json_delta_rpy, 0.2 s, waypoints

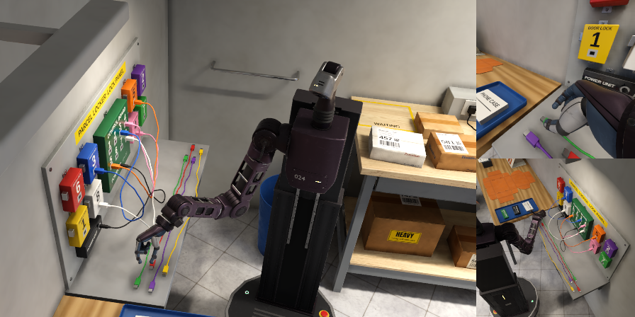R 459 -437 940, 58 17 -79, 43 -90 12, 12, tips 12 22 104, 13 57 105, 5 36 62, -8 34 55, -18 32 50. Base. Camera 1429 54 2152, -79 -18 -59, -28 96 8

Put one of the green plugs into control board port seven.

{"arm": {"position": {"x": -6.3, "y": -13.4, "z": -10.8}, "rotation": {"roll": 2.6, "pitch": 2.3, "yaw": -8.7}, "grip": 0.16, "thumb": {"thumb_x": 0.2, "thumb_y": 0.1, "thumb_z": 0.0}, "index": {"index_x": -0.1, "index_y": -0.3, "index_z": 0.0}, "middle": {"middle_x": -0.2, "middle_y": 0.1, "middle_z": -0.6}, "ring": {"ring_x": -0.1, "ring_y": 0.3, "ring_z": -0.7}, "little": {"little_x": 0.7, "little_y": 0.1, "little_z": -0.5}}, "base": {"forward": 0.0, "left": -0.2, "turn_left": 0.0}}
